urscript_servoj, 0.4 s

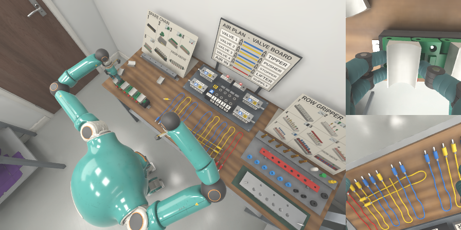R joints 126 39 -55 103 112 -109 8, 372 11 1088, 0 0 -100, 0 100 0, 126, tips 0 -75 146, 12 74 147, -12 74 147. L joints -43 80 73 105 -83 99 -73, 259 592 945, -2 -1 -100, 32 -95 0, 32, tips 0 24 145, 12 -25 146, -12 -25 146. Torso joints 405. Base. Camera 305 -184 1905, 14 34 -93, 86 -51 -6
servoj([2.2049, 0.6831, -0.9654, 1.7938, 1.9590, -1.8940, 0.1452]) # right
rq_move(0) # right
set_thumb([0.000, -0.075, 0.146]) # right
set_index([0.012, 0.074, 0.147]) # right
set_middle([-0.012, 0.074, 0.147]) # right
servoj([-0.7492, 1.3949, 1.2783, 1.8380, -1.4440, 1.7340, -1.2783]) # left
rq_move(191) # left
set_thumb([0.000, 0.024, 0.145]) # left
set_index([0.012, -0.025, 0.146]) # left
set_middle([-0.012, -0.025, 0.146]) # left
set_torso([0.405])
set_base([0.000, 0.000, 0.0000])

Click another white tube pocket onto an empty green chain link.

servoj([-0.7486, 1.3973, 1.2852, 1.8359, -1.4416, 1.7410, -1.2767]) # left
rq_move(180) # left
set_thumb([0.000, 0.027, 0.145]) # left
set_index([0.012, -0.028, 0.146]) # left
set_middle([-0.012, -0.028, 0.146]) # left
